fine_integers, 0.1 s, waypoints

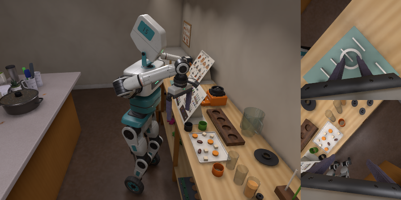R 430 -360 362, 0 0 -100, -42 -91 0, 128. L 106 670 27, -11 -6 -99, 10 99 -7, 47. Base. Camera 667 -1151 932, -39 76 -51, 90 44 -2
42985,-35995,36161,30648,-6739,14,12800,10559,67013,2683,-1573,-30270,997,4687,0,0,0

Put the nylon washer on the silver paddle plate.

42984,-35996,36160,30725,-6754,32,12800,14192,65006,6944,-1573,-30270,998,5582,8,1,2
